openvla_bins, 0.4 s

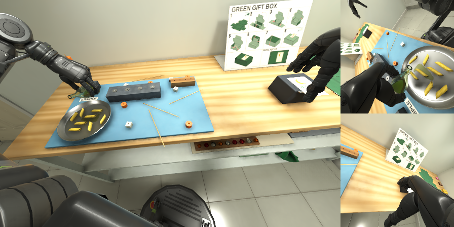R 313 -79 271, 6 62 79, 34 -75 57, 96, tips 15 -12 123, 21 106 124, 4 106 125, -13 107 122, -28 104 102. L -345 -90 470, -8 50 86, -98 -20 2, 41, tips 15 -17 124, 24 -72 125, 6 -74 125, -10 -43 56, -22 -42 51. Base. Head 20 43. Camera 396, -6 -61 -79

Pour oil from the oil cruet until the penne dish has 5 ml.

128 128 128 128 128 128 255 128 128 128 128 128 128 128 128 128 128 128 128 128 128 128 128 128 128 138 129 126 69 128 128 128 128 128 128 128 128 128 128 128 128 128 128 128 128 128 128 128 128
